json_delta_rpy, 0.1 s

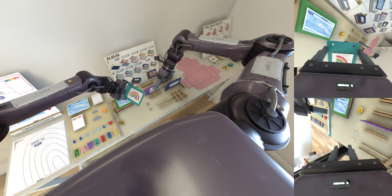R 415 -284 213, -11 57 -81, 37 -74 -57, 32. L 510 -126 160, 12 -57 -81, 38 -73 57, 99. Base. Head -31 58. Camera 116 -38 699, 45 -27 -85, -51 -86 0

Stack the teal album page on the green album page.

{"right": {"position": {"x": -5.2, "y": -16.1, "z": -6.4}, "rotation": {"roll": -2.5, "pitch": -2.2, "yaw": 5.6}, "grip": 0.64}, "left": {"position": {"x": 3.2, "y": 8.1, "z": -4.2}, "rotation": {"roll": 2.8, "pitch": 2.4, "yaw": 6.3}, "grip": 0.80}}
